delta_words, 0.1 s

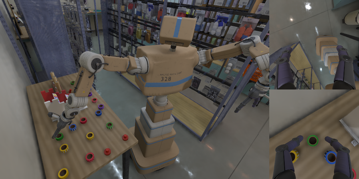R -433 707 500, -57 82 0, -1 0 100, 63, tips 0 -40 146, 0 39 147. L 684 538 575, 0 100 0, -94 0 -34, 126, tips 0 75 146, 0 -74 147. Base. Camera 772, 3 60 80, 100 -5 0

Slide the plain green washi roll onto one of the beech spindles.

R right 1 down 3 near 1 open 1t500500500i500500500 L right 0 B500500500
